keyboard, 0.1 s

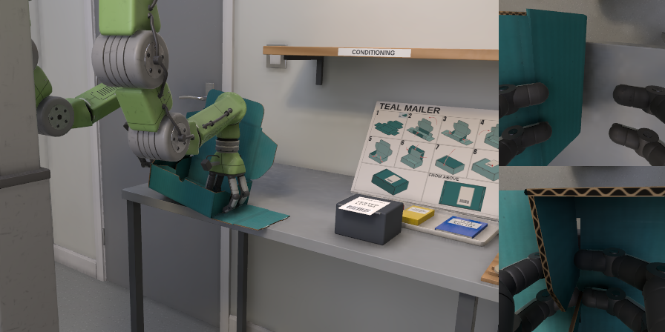R -54 400 1269, -2 100 -5, -81 2 59, 0, tips 16 -12 141, 18 2 131, -18 6 133, -18 -8 134. L -239 321 1420, 34 91 -24, -74 41 54, 48, tips 18 31 131, 18 -33 130, -18 -33 131, -18 31 130. Base. Camera 1211, 0 22 98, 100 -2 0

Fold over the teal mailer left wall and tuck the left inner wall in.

L> a2 f4 w2 i1 e1 j1 z10
